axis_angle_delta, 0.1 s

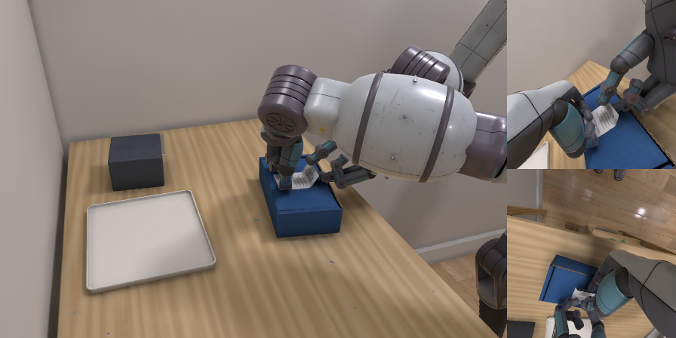R 643 -128 884, 91 -24 -33, -24 32 -92, 3, tips 21 41 153, 24 74 155, 9 54 93. L 712 -147 854, 0 -2 -100, 20 98 -2, 0, tips 24 -45 133, 27 -71 135, 8 -54 93. Base. Camera 1017 542 1321, -29 -81 -50, -94 33 1

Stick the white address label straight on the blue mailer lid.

right position: 0.1 0.3 -0.5; gripper: 1.3; thumb: 0.0 0.0 0.0; index: -0.3 2.1 0.3; middle: 0.0 0.0 0.0
left position: -0.4 0.3 -0.7; rotation: 0.91 0.38 0.16 0.2; thumb: 0.0 0.1 0.1; index: -0.1 -0.3 0.2; middle: 0.0 0.0 0.0
base: 0.0 0.0 0.0
